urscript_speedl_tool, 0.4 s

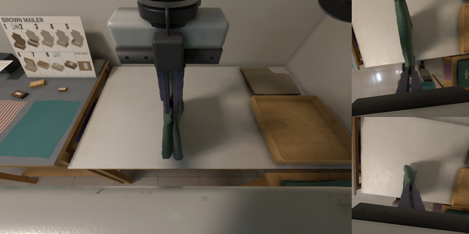R -9 219 395, 0 100 0, 100 0 0, 8. L -9 220 175, 0 100 0, 100 0 0, 8. Base. Head 0 56. Camera 1360, 0 83 56, 100 0 0

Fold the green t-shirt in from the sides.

speedl(in_tool([-0.001, 0.000, -0.035, 0.00, 0.00, 0.00]), a=5) # right
rq_move(239) # right
speedl(in_tool([-0.001, -0.001, -0.035, 0.00, 0.00, 0.00]), a=5) # left
rq_move(240) # left
set_base([0.000, 0.000, 0.000])
set_head([0.00, 0.00])
